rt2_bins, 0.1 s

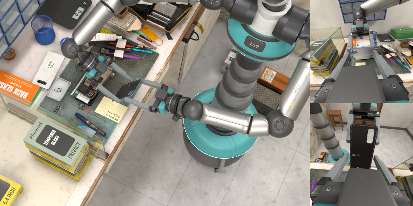R 338 -343 180, -1 85 -53, 100 0 -1, 80. L 338 -299 215, 1 -96 -28, -100 -1 1, 72. Camera 994 47 1728, -39 -16 -91, -46 89 4

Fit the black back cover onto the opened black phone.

0 128 125 130 128 128 128 0 128 128 128 128 128 128 34
